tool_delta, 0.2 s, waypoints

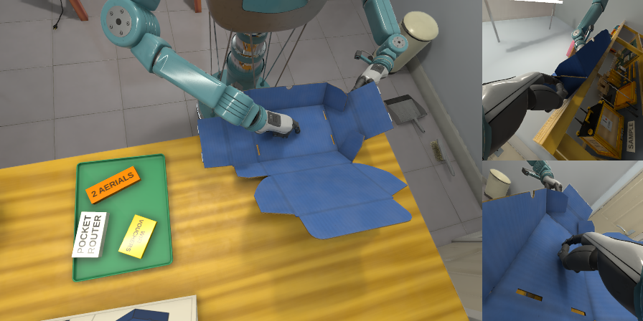R 183 632 296, 20 98 0, 98 -20 -2, 0, tips 33 78 95, 29 110 121, 6 41 64. L 436 623 419, -30 70 -65, 51 69 51, 0, tips 33 -78 95, 28 -108 122, 6 -40 64. Base. Camera 1449, 12 94 32, 99 -12 0

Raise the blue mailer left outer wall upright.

R502496508504500499500t500500500i500490504m500500500 L501480503496504505500t500500500i500497499m500500500 B500500500
